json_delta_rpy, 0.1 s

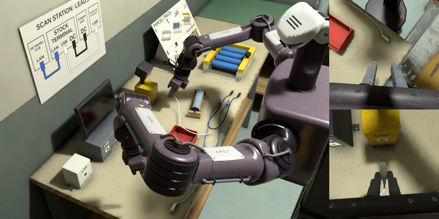R 587 -311 77, 35 0 -94, 1 -100 0, 15. L 410 244 185, -22 -13 -97, -51 86 0, 30. Base. Camera 54 849 1015, 34 -70 -63, -90 -44 0

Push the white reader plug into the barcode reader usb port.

{"right": {"position": {"x": 8.6, "y": -0.3, "z": -5.4}, "grip": 0.00}}
